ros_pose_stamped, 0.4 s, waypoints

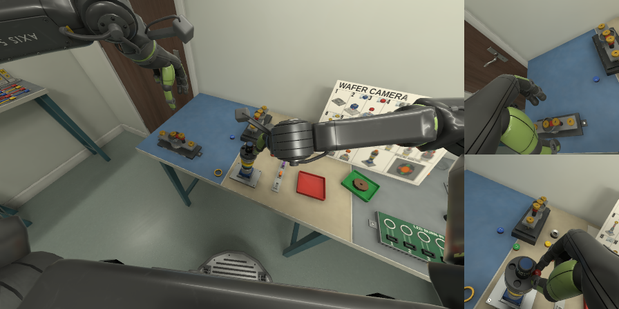R 434 -38 175, 14 31 -94, 94 -33 4, 1, tips 15 35 124, 16 57 125, 7 45 62, -10 43 56, -22 41 51. L 482 199 313, 0 0 -100, -100 1 0, 63, tips 15 -7 125, 24 -85 126, 6 -86 126, -10 -41 66, -22 -39 60. Base. Head 6 50. Camera 99 8 545, 63 6 -77, 10 -99 0
right_pose: {position: {x: 0.4339, y: -0.0377, z: 0.1747}, orientation: {x: -0.801, y: -0.573, z: -0.152, w: 0.086}}
right_gripper: {position: 0.0006}
right_thumb: {thumb_x: 0.0152, thumb_y: 0.0354, thumb_z: 0.1237}
right_index: {index_x: 0.0160, index_y: 0.0571, index_z: 0.1249}
right_middle: {middle_x: 0.0066, middle_y: 0.0449, middle_z: 0.0624}
right_ring: {ring_x: -0.0103, ring_y: 0.0432, ring_z: 0.0558}
right_little: {little_x: -0.0219, little_y: 0.0414, little_z: 0.0511}
left_pose: {position: {x: 0.4819, y: 0.1994, z: 0.3131}, orientation: {x: 0.705, y: -0.709, z: -0.001, w: 0.001}}
left_gripper: {position: 0.0634}
left_thumb: {thumb_x: 0.0153, thumb_y: -0.0073, thumb_z: 0.1245}
left_index: {index_x: 0.0239, index_y: -0.0855, index_z: 0.1256}
left_middle: {middle_x: 0.0062, middle_y: -0.0859, middle_z: 0.1256}
left_ring: {ring_x: -0.0098, ring_y: -0.0405, ring_z: 0.0656}
left_little: {little_x: -0.0217, little_y: -0.0387, little_z: 0.0597}
base: {forward: 0.0000, left: 0.0000, turn_left: 0.000}
head: {pan: 0.101, tilt: 0.880}

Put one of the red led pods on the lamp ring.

right_pose: {position: {x: 0.4332, y: -0.0391, z: 0.1721}, orientation: {x: -0.804, y: -0.576, z: -0.132, w: 0.070}}
right_gripper: {position: 0.0003}
right_thumb: {thumb_x: 0.0163, thumb_y: 0.0455, thumb_z: 0.1207}
right_index: {index_x: 0.0179, index_y: 0.0477, index_z: 0.1221}
right_middle: {middle_x: 0.0066, middle_y: 0.0449, middle_z: 0.0623}
right_ring: {ring_x: -0.0105, ring_y: 0.0435, ring_z: 0.0554}
right_little: {little_x: -0.0215, little_y: 0.0415, little_z: 0.0513}
left_pose: {position: {x: 0.4816, y: 0.1995, z: 0.3132}, orientation: {x: 0.705, y: -0.709, z: -0.001, w: 0.001}}
left_gripper: {position: 0.0632}
left_thumb: {thumb_x: 0.0150, thumb_y: -0.0071, thumb_z: 0.1245}
left_index: {index_x: 0.0239, index_y: -0.0853, index_z: 0.1256}
left_middle: {middle_x: 0.0062, middle_y: -0.0858, middle_z: 0.1257}
left_ring: {ring_x: -0.0098, ring_y: -0.0404, ring_z: 0.0652}
left_little: {little_x: -0.0215, little_y: -0.0388, little_z: 0.0598}
